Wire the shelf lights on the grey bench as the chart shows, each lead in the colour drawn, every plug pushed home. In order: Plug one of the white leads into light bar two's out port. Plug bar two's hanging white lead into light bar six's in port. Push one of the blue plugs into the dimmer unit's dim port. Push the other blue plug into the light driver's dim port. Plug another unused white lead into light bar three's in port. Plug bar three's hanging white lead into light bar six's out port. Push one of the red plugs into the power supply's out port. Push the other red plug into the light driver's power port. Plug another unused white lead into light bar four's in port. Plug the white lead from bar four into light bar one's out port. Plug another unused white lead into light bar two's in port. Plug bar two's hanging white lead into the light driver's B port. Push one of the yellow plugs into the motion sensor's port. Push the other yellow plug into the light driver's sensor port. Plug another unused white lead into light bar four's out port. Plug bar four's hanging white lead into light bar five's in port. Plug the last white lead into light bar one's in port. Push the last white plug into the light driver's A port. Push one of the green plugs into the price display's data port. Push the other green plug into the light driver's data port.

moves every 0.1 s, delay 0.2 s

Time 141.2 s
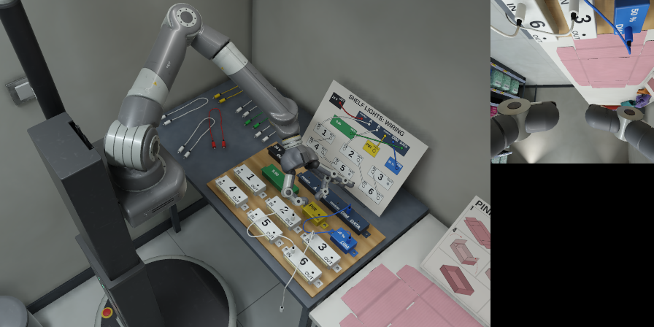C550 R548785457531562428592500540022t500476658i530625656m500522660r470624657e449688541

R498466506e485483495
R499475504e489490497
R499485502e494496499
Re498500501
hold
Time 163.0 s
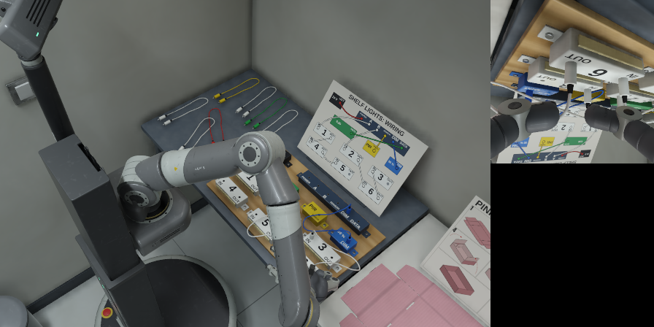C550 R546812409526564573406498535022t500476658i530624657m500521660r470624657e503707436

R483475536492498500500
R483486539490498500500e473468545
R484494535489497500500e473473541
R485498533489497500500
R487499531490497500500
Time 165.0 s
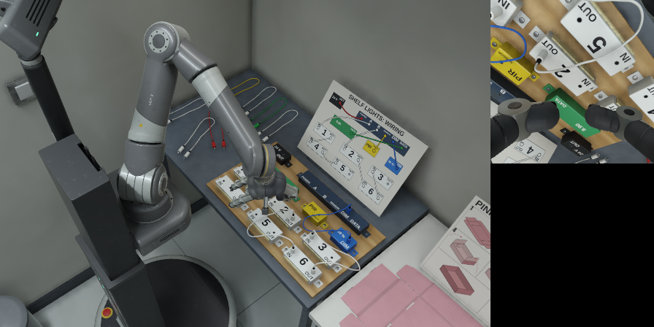C550 R518797467518596522402515514022t500476658i530624657m500521660r470624657e440691519

R481500544486495502500
R479500548484495503500
R478501550484495503500
R478501550484495504500e449539511
R478501550484495504500e458532504
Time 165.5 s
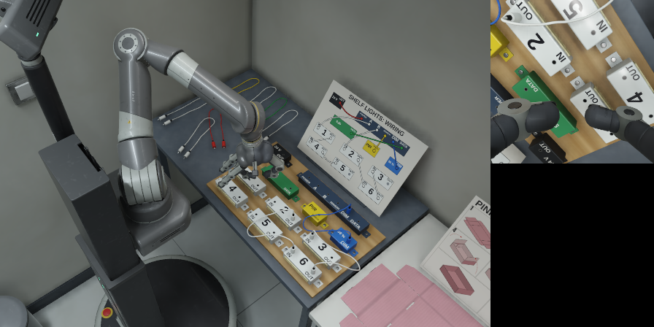C550 R507797491514599496401514502022t500476658i530624657m500522660r470624657e407716538

R478501551484495505500
R478501551484495505500
R479502551484495506500
R478502551484496506500
R478502551484496506500
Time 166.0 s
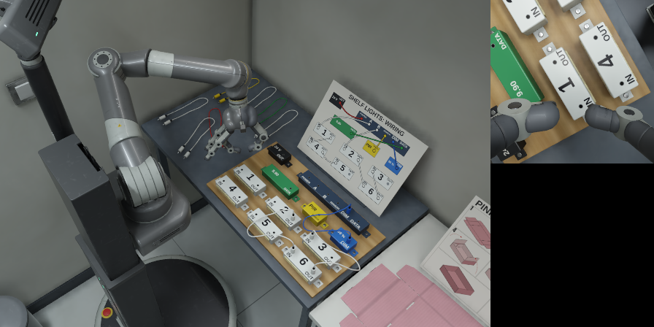C550 R495797518509594466401506489022t500476658i530624657m500522660r470624657e389732539

R478501551484496507500
R480504550484496507500
R481513548486497507500
R482524542489498506500
R487537531494499504500
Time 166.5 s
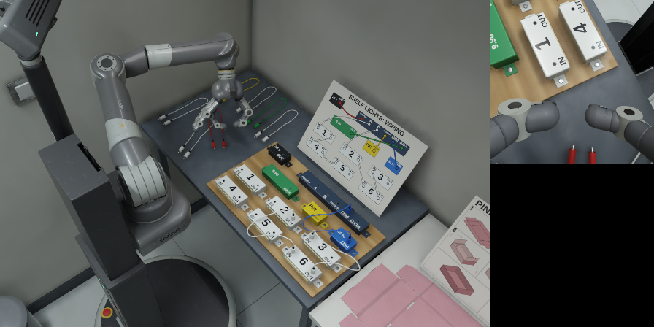C550 R483798546504579439402491482022t500476658i530624657m500522660r470625657e394737543

R492545521498500503500
R495547514500500502500
R497542510501500501500
R499533506
R500522502
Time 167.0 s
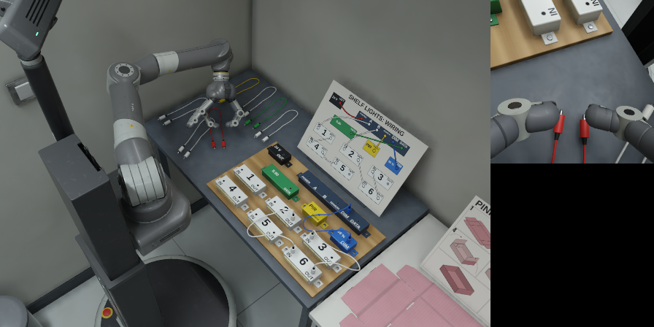C550 R476820560502572431403485481022t500476658i530624657m500522660r470624657e400753547

R500510501
hold
hold
hold
hold
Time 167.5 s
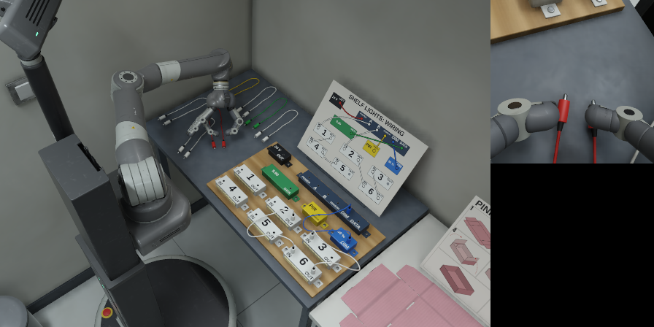C550 R476828561502573432403485482022t500476658i530624657m500522660r470624657e400757548

R501502500500503500500
R502506501500507500500
R503514502501508500500
R502520502501507500500
R501522501500505500500
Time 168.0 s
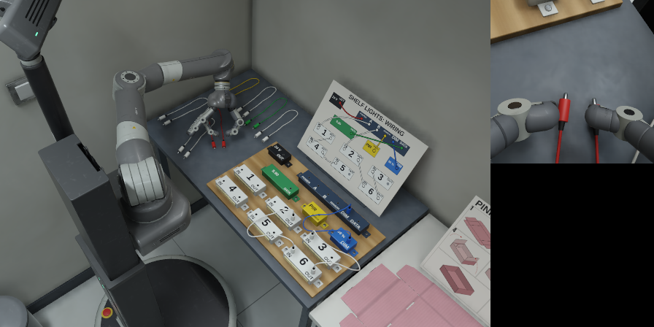C550 R476830562497573432402485488022t500476658i530624657m500522660r470625657e404759549

R500520500e504522501
R500511499e498517499
Re497507499
hold
R500501500
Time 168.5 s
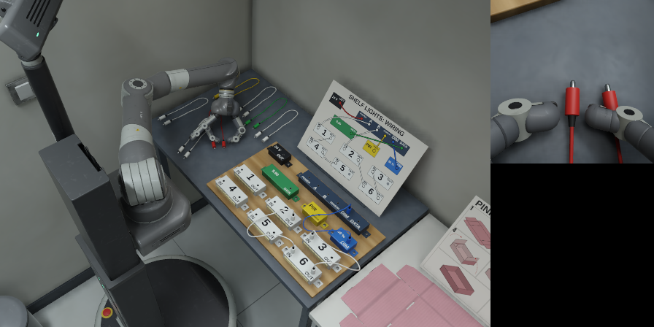C550 R477839562493573432401485494022t500477657i530624657m500522660r470625657e406767549

Rt500499501
Rt500503501m500496500
Rt500504501m500495500
Rt500504501m500495500
Rt500504501m500495500
Rm500495500
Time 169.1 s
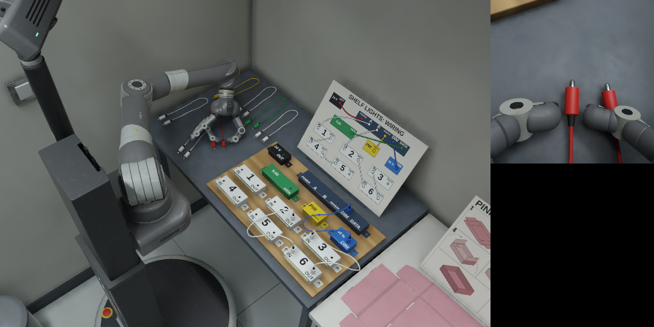C550 R477839562493573432401485494015t500480657i530624657m500518660r470624657e406767549

Rt500503500m500495500
Rt500503500m500495500
Rt500499500m500499500
Rt500502499i500498502m500495497r500498502
Rt500502498i500496504m500494496r500496504
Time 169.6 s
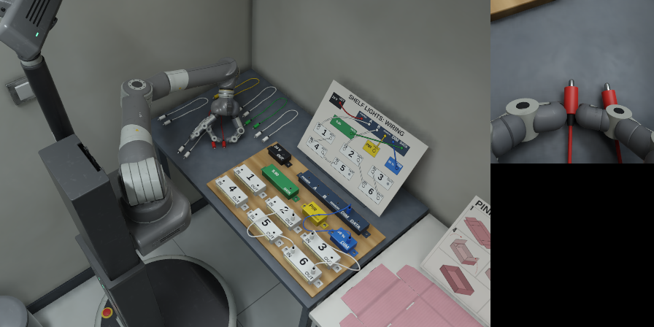C550 R477839562493573432401485494007t500483658i530624657m500513661r470624657e406767549

Rt500504498i500495505m500493496r500495504
Ri500493505r500493506
Rt500505498i500497503m500492496r500493505
Ri500498502m500491496r500495504
Rt500506497i500496503m500490495r500495503
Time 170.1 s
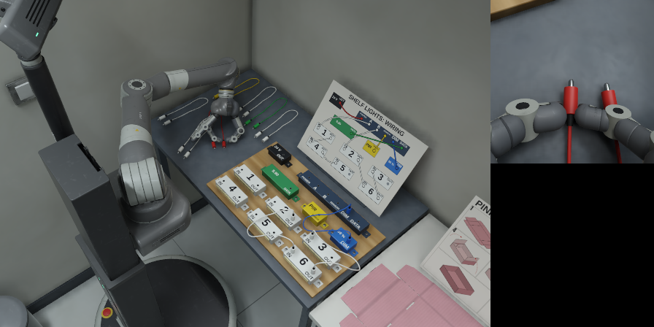C550 R477839562493573432401485494006t500483658i530617663m500512660r470618662e406767549

R500500500i500498501r500496503
R500496500t500507497m500489494r500495503
R501491499
R501484499t500508496i500505496m500487493r500496503
R500480500i500503498m500486492r500495503
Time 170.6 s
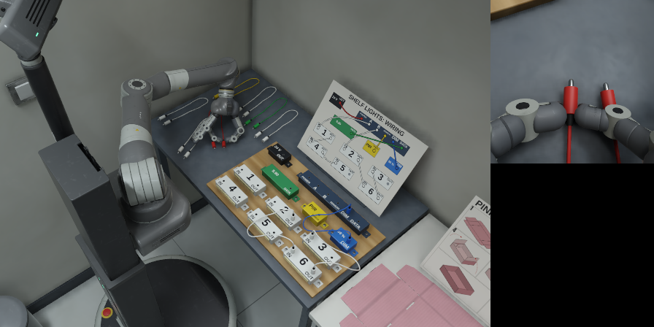C550 R477838562493573433401485494006t500483658i530611668m500512661r470613666e406765549

R500479500i500501499m500487493r500493504
R500482500i500499501r500492505
R500490500i500497502r500493504
Ri500495503r500493504
Ri500497502r500492504
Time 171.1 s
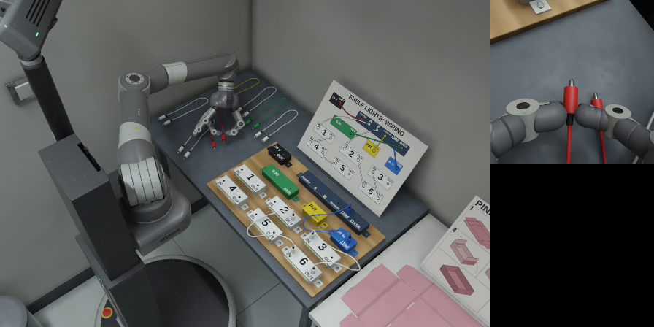C550 R477828562493574433401485494006t500483658i530611668m500512661r470604671e405758549

Ri500497502
Ri500496502
Ri500497501
R503499498502500500500
R507497496505500499500i500496502
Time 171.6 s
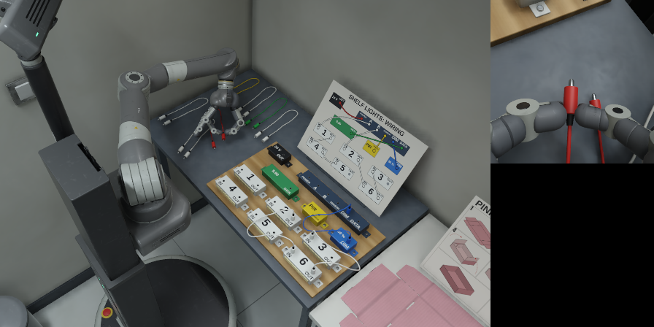C550 R477828562493573432401485494006t500483658i530604672m500512661r470596676e405759549

R512495494510501498500i500494503
R516494492514502498500
R519493491516502497500i500495502
R522492490517502496500t500509495i500496502m500485491
R522492489517502497500t500511494m500482489
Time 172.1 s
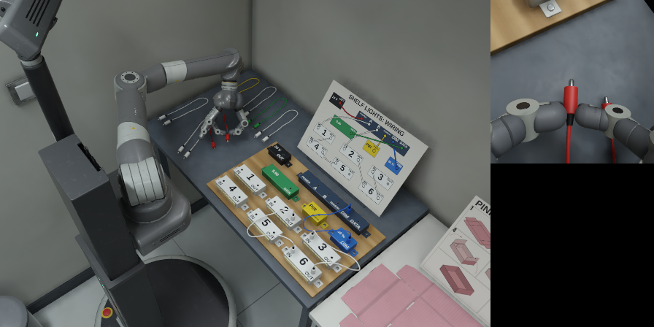C550 R483826559494584446401489494006t500483658i530598675m500512661r470595676e401757548

R522492488518502497500t500513493m500480487
R522492488518502497500t500512493i500498500m500481488r500498501
R522492489518502497500m500480487r500499501
R523493489518503497500t500514491m500478485
R523494488518503497500t500515490i500501500m500476483
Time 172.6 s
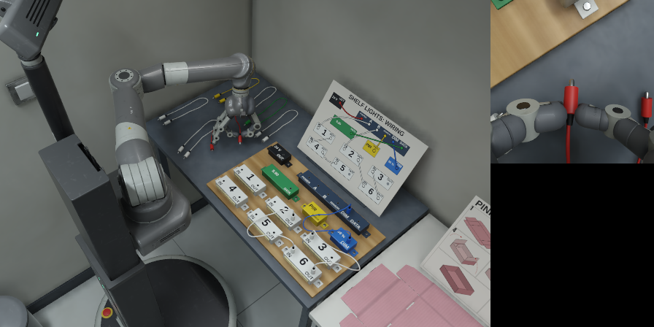C550 R495822554498597478400496496006t500483658i530594677m500512661r470595676e401753548

R522494488518503498500t500515491m500476484r500499500
R522493489517503498500t500515490m500476483
R522493489517502498500t500516490m500475483
R522494488518502498500t500515491i500499500m500477485
R522494488518503498500t500513492m500479486
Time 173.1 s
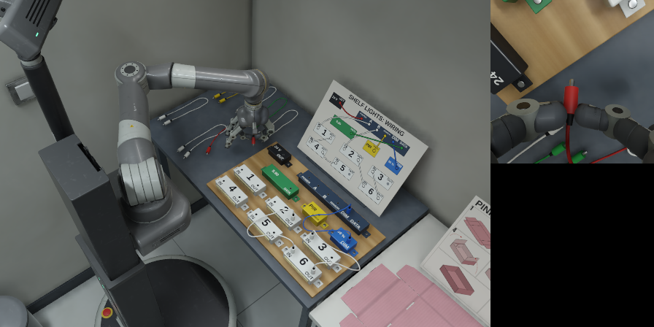C550 R508819549501599512400501501006t500483658i530595676m500512661r470593677e410746548

R522494489518503498500t500510494i500498501m500483490r500499501e531484499
R522494489518503499500t500508495m500487492e535482498
R522495489518503499500t500509494i500500501m500485491e539479495
R522495488518502499500t500509495m500486492r500500499e543478492
R522494489518502500500i500501499r500501499e546478489
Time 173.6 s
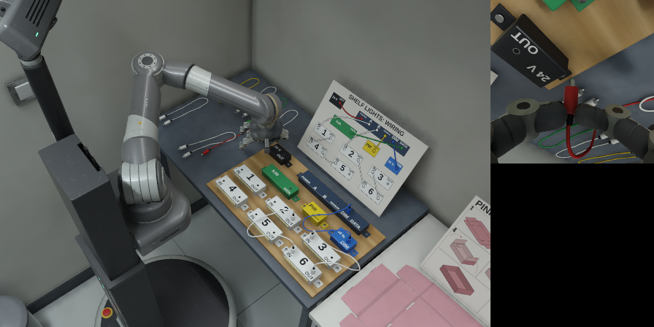C550 R520815543506589545400503507006t500483658i530593677m500512661r470593677e428735547

R522496490518502500500t500510494m500483490e548481486
R521499490517502500500t500509495m500486492
R515505492513501500500
R508514496507501500500t500508495m500487492
R503515498
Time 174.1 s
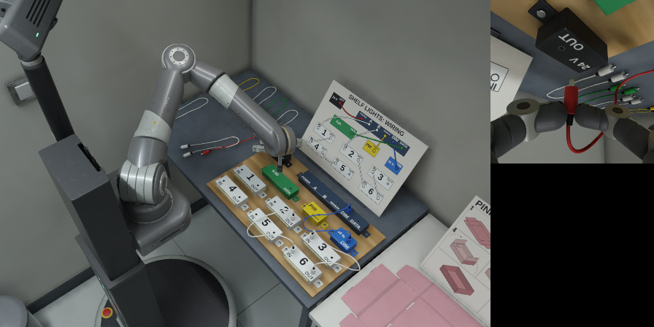C550 R532813538508570571401501511006t500483659i530594676m500512661r470593677e453726539

Rr500501500
R500501499500500500500
hold
hold
hold
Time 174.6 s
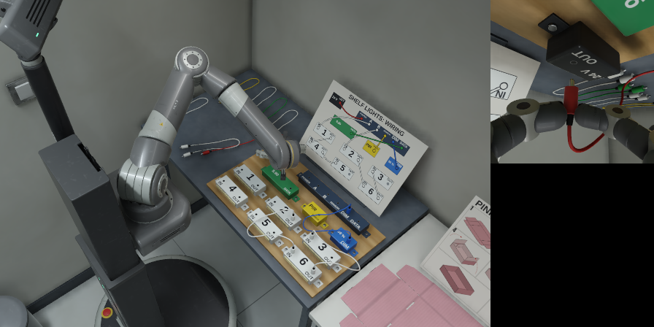C550 R534818537509567574401500512006t500483658i530594676m500512661r470595676e457728539

R499504500502500499500
R498509500503499498500
R499509500
R500507499
R500506500
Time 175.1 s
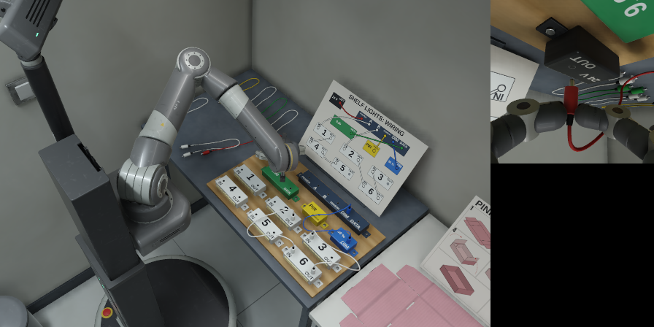C550 R533820537509565576401501511006t500483658i530594676m500512661r470595677e458729539

R500505500
R500504500
R500504500
hold
Rt500509494m500485491
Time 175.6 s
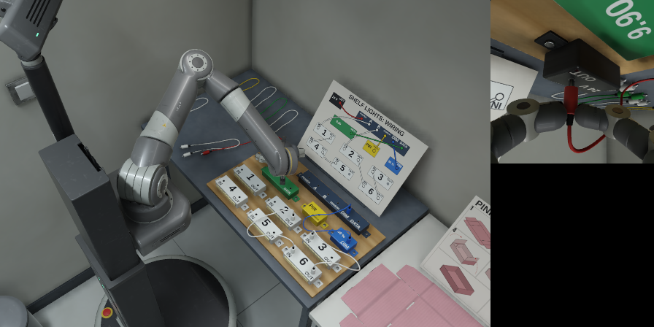C550 R533823537509565576401502511006t500483658i530594676m500512661r470595677e459731539

Rt500511493m500482489
Rt500512492m500480487
Rt500515491m500477485
R499503500t500516490m500475483
R499504500
R499505500
R499506500
R499507500
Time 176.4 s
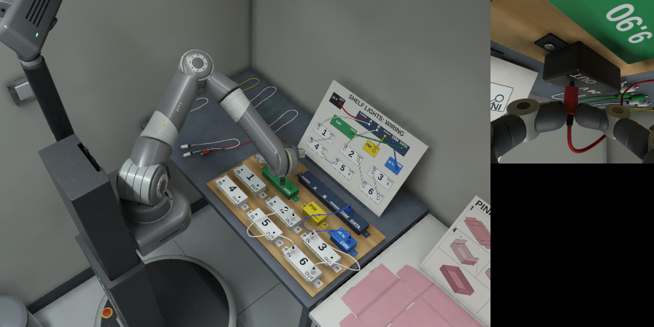C550 R533824537510565576401502511006t500483658i530594676m500512661r470595677e459731539

R499508500
R499508501
R499509501
R500507501
R499507501
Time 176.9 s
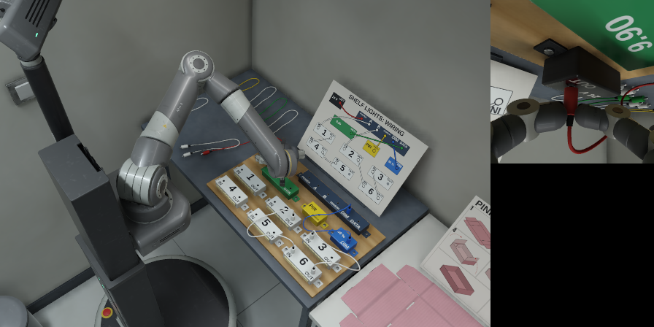C550 R533825537510565576401502511006t500483658i530594676m500512661r470595677e460732539

hold
hold
R499505500
R499504500t500512493m500480488e499504502
Rt500504498m500493497e500505502
Rt500499500m500501500
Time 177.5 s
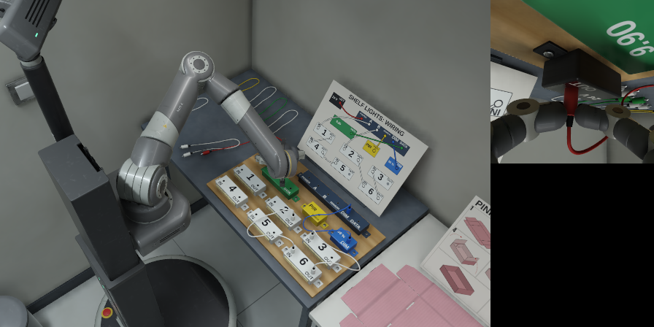C550 R533825537510564576401502511006t500483658i530594676m500512661r470595677e460733540

Rt500498500m500502500
R500502500t500496500m500504500
Rt500495500m500505500
Rt500494500i500514493m500506500r500515492
R500500500t500498500i500517491r500519489
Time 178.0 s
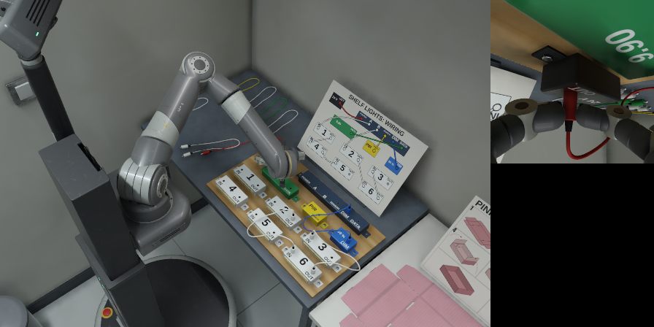C550 R533826537509565576401502511011t500480658i530594676m500514661r470595677e460734540

Ri500521488r500519489
Ri500518488r500516489
Rt500501500i500513490r500511491
Rr500507494
Ri500504496r500505496
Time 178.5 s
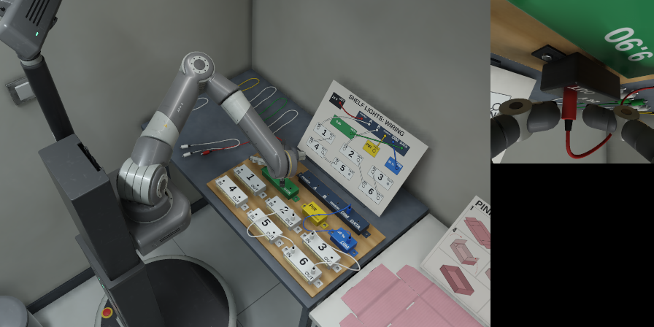C550 R533826537509565576401502511019t500477658i530620662m500519661r470619662e460734540

Ri500504496
Ri500504496
R500498499t500498500i500503497m500502500
R500490496
R499480491
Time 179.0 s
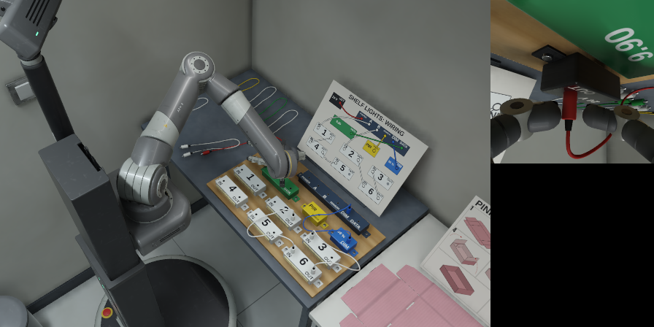C550 R533826537509565576401502511018t500478658i530621660m500520661r470625657e460733540

R497473480i500503497m500501499
R495470473499499500500
R490477478495495498500e495476490
R484486490491490495500i500503497e483487499
R481495501489487494500
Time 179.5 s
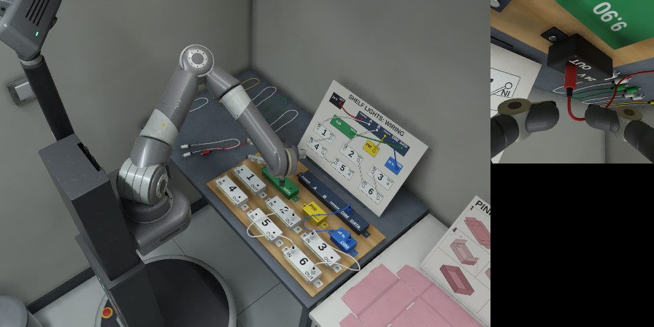C550 R531814528509566575401503510022t500476658i530619662m500522660r470625657e459720534

R481501506489486495500i500503497
R481503507489486495500i500507494
R481503508489486495500i500507494
R480503508490485496500i500508493
R481503508490485497500i500503497
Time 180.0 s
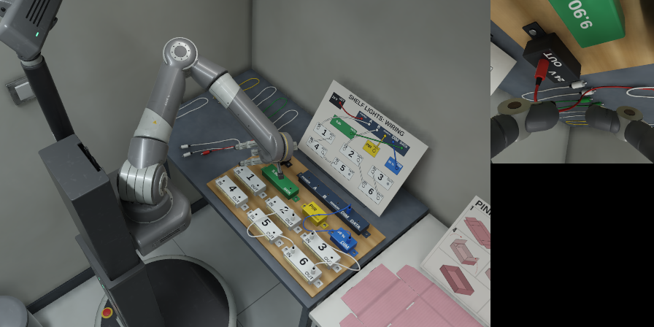C550 R521813528500579561402513484022t500476658i530620661m500522660r470625657e444719539

R482503508490485497500
R481503508491484497500
R481503507492484498500
R482503507492484499500
R481503508491484500500e482503502
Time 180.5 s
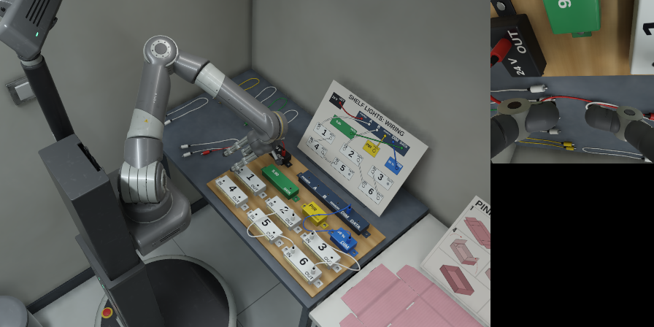C550 R510815532490589543413513453022t500476658i530625657m500522660r470625657e431719541

R481503508492484500500e483502501
R481503508493483501500e485500500
R481504507493483502500
R481504508493483502500
R481503508493483503500
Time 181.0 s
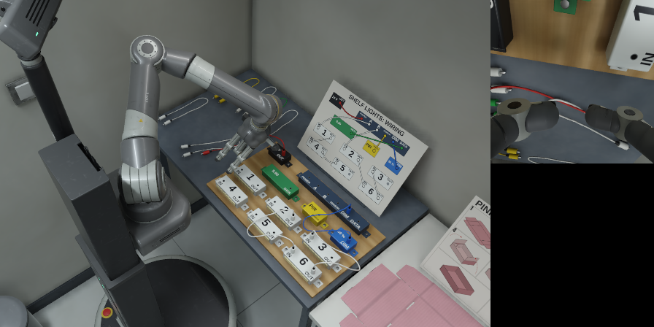C550 R499816536479595524432504426022t500476658i530625657m500522660r470625657e422719541

R482503507494483503500
R482504507494484504500
R481504508494484505500
R481504508495483505500
R481504507496483506500
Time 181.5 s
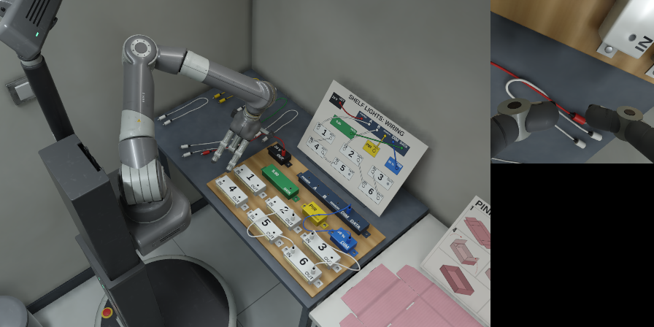C550 R488819540468595504460490409022t500476658i530625657m500522660r470625657e417718540

R481503507496484507500
R482503508496484508500
R482504508496484508500
R481504507496484508500
R481504507497485509500
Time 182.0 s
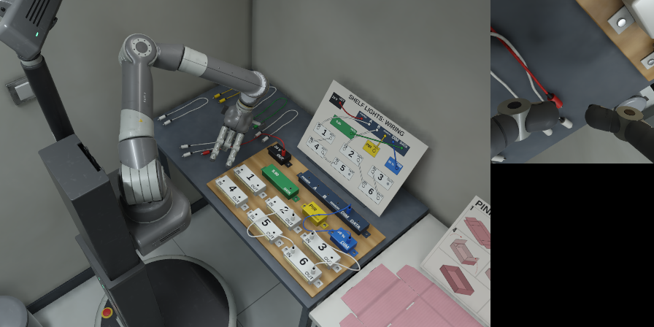C550 R478820544459590484493480402022t500476658i530625657m500522660r470625657e418717540

R481504507497486510500
R482505507497485511500
R482505507498486510500
R484505506498489509500
R489510504499492507500
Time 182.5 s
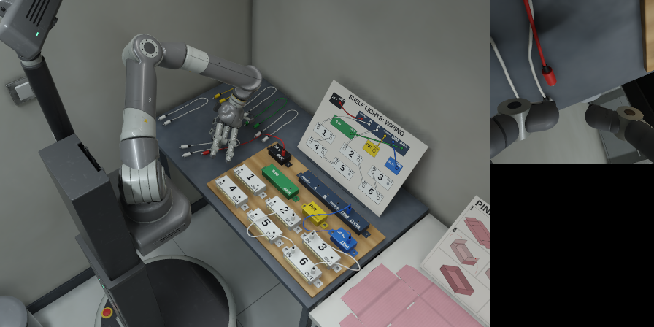C550 R467823548451580465526475407022t500476658i530625657m500522660r470625657e422718540

R494514503500496505500
R497509501
hold
R500500499500500500500
hold
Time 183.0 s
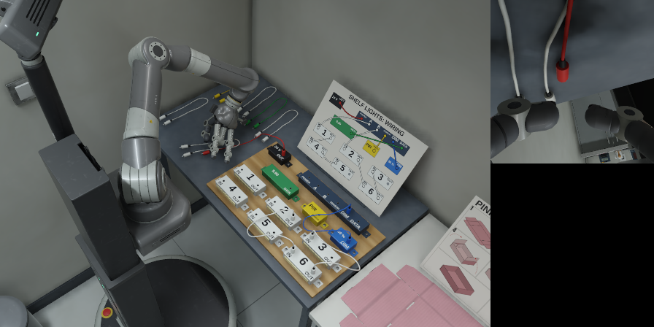C550 R462827550447574459538477410022t500476658i530625657m500522660r470625657e425721542

R501501500
R501506500e498507503
R501512500501501500500
R500518501
R501521500
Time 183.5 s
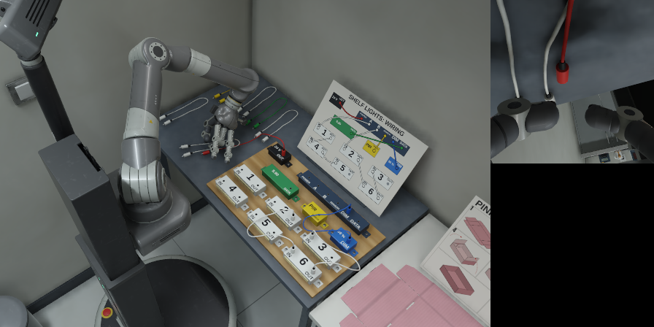C550 R463829549447574459538477410022t500476658i530625657m500522660r470625657e425724543

R501519499
R500513500
R500507500500500499500
hold
Rt500505500m500495500
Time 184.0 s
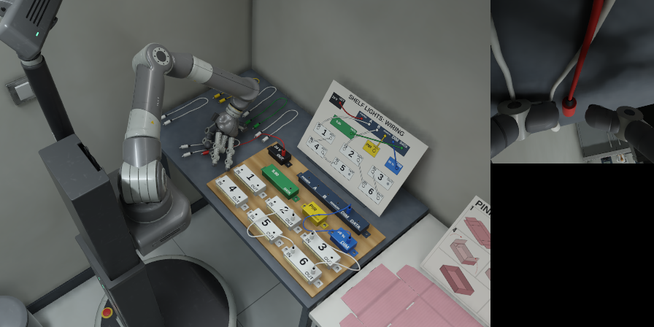C550 R463838550447574460537478410022t500476658i530625657m500522660r470625657e426729545

hold
hold
Rt500504500m500495500
Rm500495500
Rt500503500m500495500
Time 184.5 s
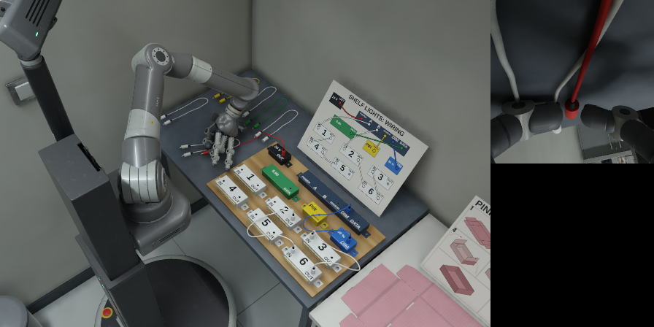C550 R463838550447575461537479410014t500480658i530625657m500517660r470625657e425729545

Rt500504500m500495500
Rm500495500
Rt500499500m500499500
Rt500506497i500496503m500489494r500497503
Rt500512493i500493506m500481487r500493506
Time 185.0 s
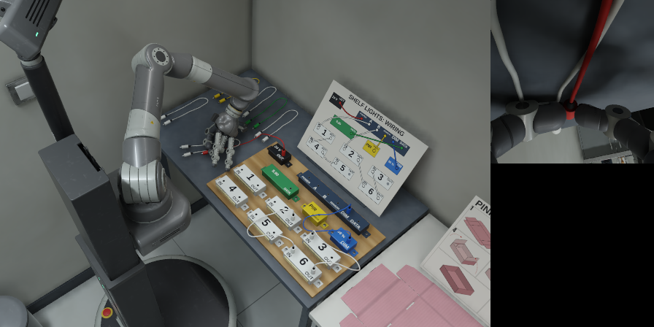C550 R463838550447575460537478410006t500483658i530625657m500512661r470625657e425729545

Rt500516491i500493506m500475483r500493506
Ri500492506r500492506
Ri500492506r500492506
Rt500517490i500492506m500474482r500492506
Ri500492505r500492505
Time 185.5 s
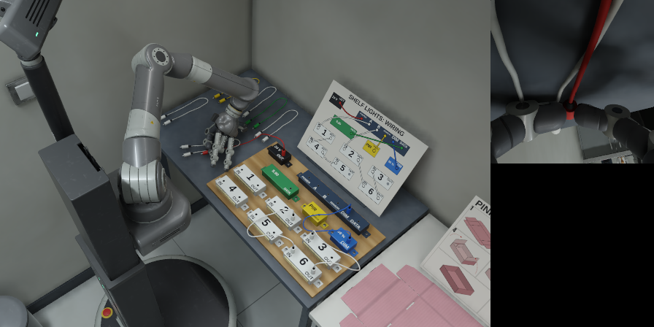C550 R463838550447575460537478410006t500483658i530616664m500512661r470616664e425729545

Ri500492505r500492505
R500500500500500500500i500492505r500492505
Ri500492505r500492505
hold
Ri500492505r500497501
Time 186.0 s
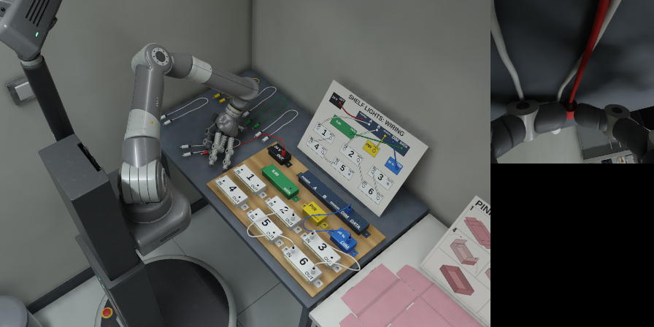C550 R463838550448575460537478410006t500483658i530609669m500512661r470604672e425729545

R500500500500500500500
Ri500492505r500499500
Ri500492504r500496501
hold
Ri500496502m500473481r500496502
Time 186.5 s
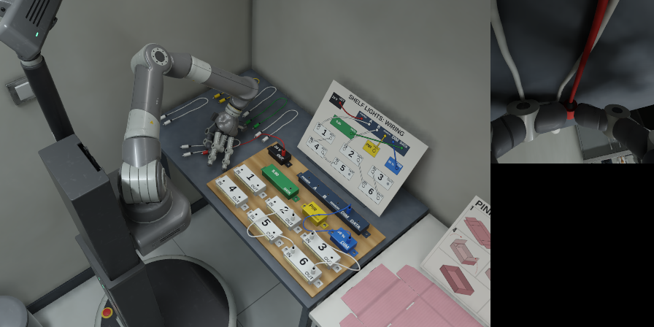C550 R463838550448575459537477410006t500483658i530603673m500512661r470599674e425729545

Ri500496502m500473482r500499501
R500501499t500512492i500503498m500480486r500506497
R500503498500500501500t500502497i500516490m500495494r500518490
Rt500494500i500521487m500508498r500522487
Rt500493501m500510499r500521486
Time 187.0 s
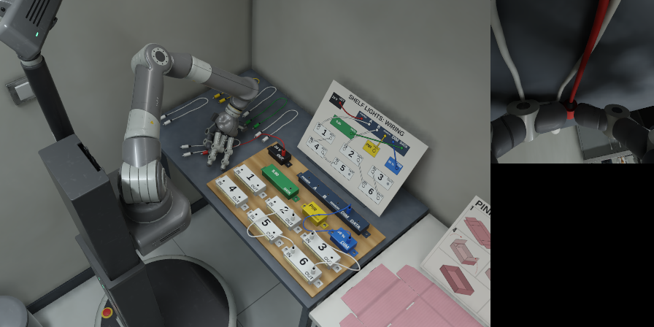C550 R463838550448575460537478410006t500483658i530599674m500512661r470598675e425729545

Rt500492502i500513491m500511501r500514489
Rt500492501i500516488m500505501
Rt500492501i500518486
Rt500493501i500520484
Rt500493502i500522482
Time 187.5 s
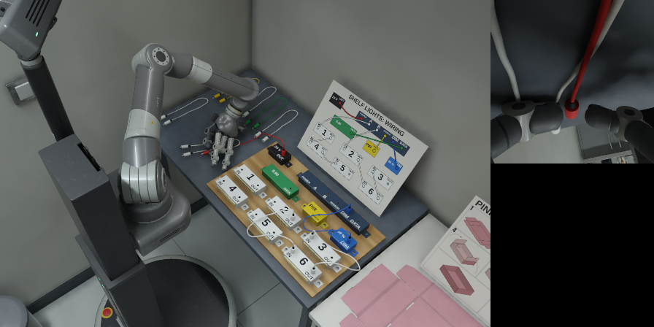C550 R462838550447575461537479410020t500478657i530608669m500522660r470624658e426729545

Ri500523481
R502501497501500500500t500494503i500524479
R502501496504500501500i500526477
R503503495t500496503i500527474
R505504493500499501500t500502502i500521481m500497500
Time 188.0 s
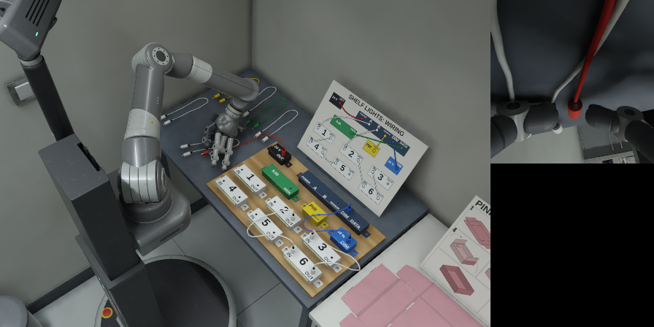C550 R462838551446576464537483409024t500474657i530613666m500522660r470624657e426727545

R505504493t500506501i500513489m500495500
Rt500505500i500510492m500495500
Rt500505500m500495500
Rt500504500i500510491m500495500
Rm500495500
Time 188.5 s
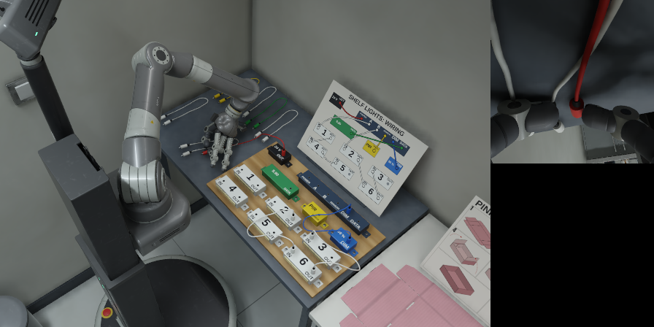C550 R462838551445576465536484408017t500477658i530614666m500517660r470624657e426728545

Rt500504500m500495500
Rt500504500m500495500
Rt500504500m500495500
Rt500499500m500499500
Rt500505497i500510493m500490494r500497502
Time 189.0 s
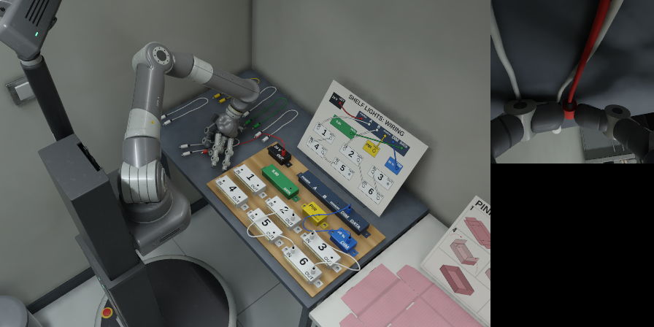C550 R462838551445576465537484408007t500481658i530612666m500511661r470624657e426728545

Rt500511494i500504498m500481488r500493506
Rt500516490i500497503m500475482r500492506
Ri500492505r500492506
Rt500517490i500492505m500475482r500492506
Ri500493504m500474482r500492505
